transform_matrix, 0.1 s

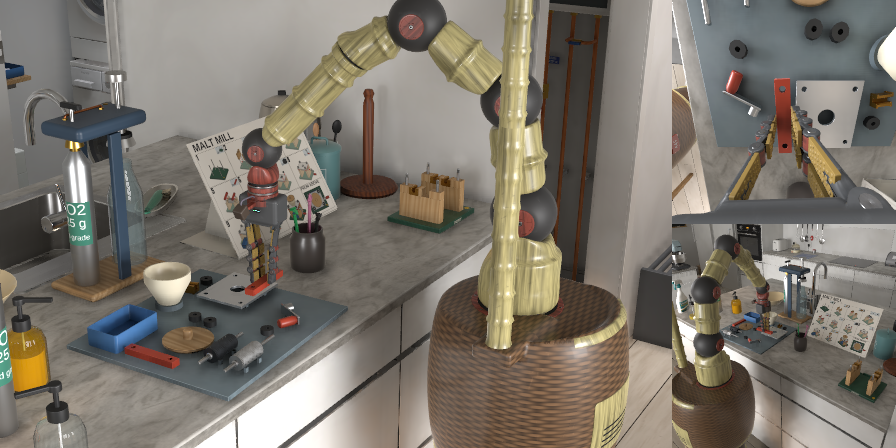R 533 191 91, 1 0 -100, 99 15 1, 21. Base. Camera -794 1714 990, 56 -75 -36, -80 -60 0
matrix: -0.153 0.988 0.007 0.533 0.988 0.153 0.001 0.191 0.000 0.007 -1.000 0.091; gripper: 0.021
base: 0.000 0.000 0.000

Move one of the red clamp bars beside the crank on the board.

matrix: -0.152 0.988 -0.001 0.524 0.988 0.152 0.002 0.191 0.002 -0.001 -1.000 0.060; gripper: 0.013
